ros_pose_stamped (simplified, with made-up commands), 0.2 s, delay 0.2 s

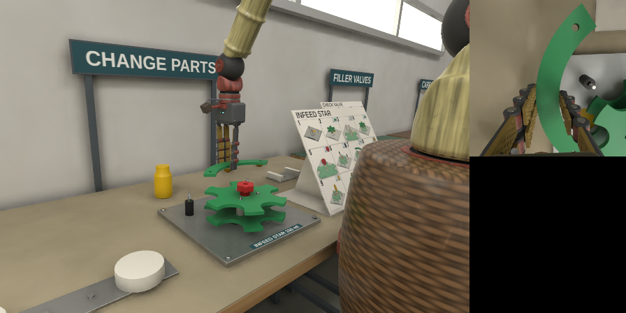R 549 -222 924, 0 -1 -100, -91 42 0, 32. Base. Camera 182 525 1140, 41 -88 -23, -90 -43 2
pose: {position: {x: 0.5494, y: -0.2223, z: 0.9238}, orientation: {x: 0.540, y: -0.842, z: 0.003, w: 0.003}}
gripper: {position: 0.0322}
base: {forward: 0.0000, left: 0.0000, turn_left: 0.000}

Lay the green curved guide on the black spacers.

pose: {position: {x: 0.5521, y: -0.1287, z: 0.9210}, orientation: {x: 0.540, y: -0.842, z: -0.001, w: 0.000}}
gripper: {position: 0.0243}
base: {forward: 0.0002, left: 0.0001, turn_left: 0.000}
